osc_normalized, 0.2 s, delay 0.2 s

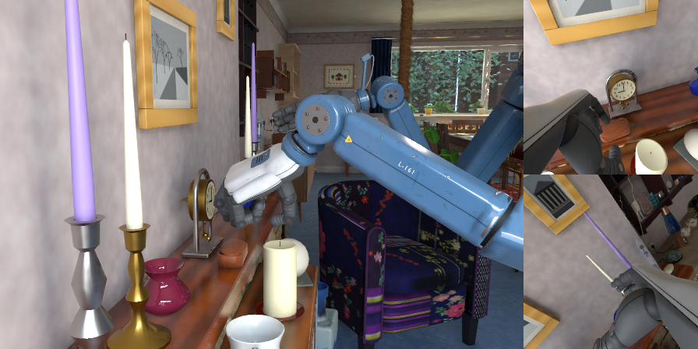R 762 -156 292, 69 67 -28, 67 -74 -11, 136, tips 21 -15 175, 30 148 177, 6 149 178, -18 150 173, -40 147 146. L 803 263 82, 4 -42 -91, -100 -7 -1, 31, tips 23 -30 158, 23 -103 160, 9 -62 105, -14 -57 93, -30 -55 84. Camera 660 1117 315, 15 -98 -15, -99 -15 0

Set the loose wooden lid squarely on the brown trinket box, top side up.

[0.000, 0.000, 0.000, 0.000, 0.000, 0.000, -1.00, 0.000, 0.000, 0.000, 0.000, 0.000, 0.000, 0.000, 0.000, 0.000, 0.000, 0.000, 0.000, 0.000, 0.000, 0.000, -0.168, 0.000, 0.069, 0.000, 0.000, 0.000, 0.53, 0.000, 0.000, 0.000, 0.000, 0.000, 0.000, 0.000, 0.000, 0.000, 0.000, 0.000, 0.000, 0.000, 0.000, 0.000]
